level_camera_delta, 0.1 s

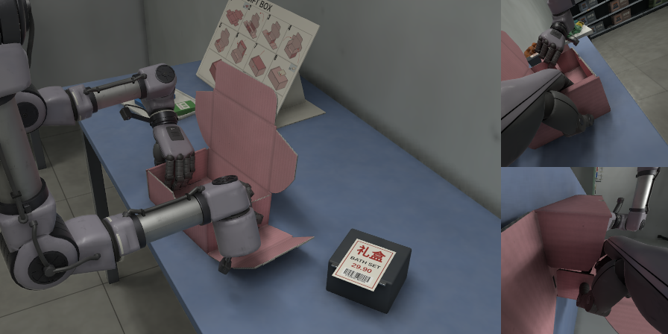R -1 750 994, 52 55 65, -69 -18 70, 0, tips 14 33 109, 21 48 109, 5 46 63, -12 43 56, -28 40 51. L -192 781 1128, -12 95 -28, -57 16 80, 4, tips 17 -39 123, 21 -57 125, 5 -57 124, -12 -57 121, -30 -56 109. Base. Camera 802, 0 54 84, 100 0 0

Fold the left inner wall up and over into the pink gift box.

R500500499491498511500t501500500i500501500m500500500r500500500l500500500 L498506497494499509496t502473487i499515494m500504498r500502500l500501500 B500500500
